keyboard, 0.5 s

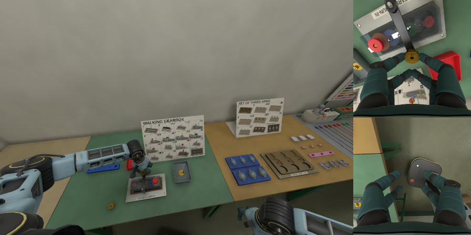R 291 651 70, 0 100 -1, 13 -1 -99, 41, tips 19 -29 131, 19 28 131, -19 28 131, -19 -29 131. L -190 685 323, 1 100 5, -97 0 23, 22, tips 19 18 130, 19 -19 131, -19 -5 126, -19 5 126. Base. Camera 780, 0 66 76, 100 0 0

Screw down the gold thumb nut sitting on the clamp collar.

L> d11 s14 e59 x15 thumb 1 2 3 index 0 -3 4 middle 0 -3 3 ring 0 3 3
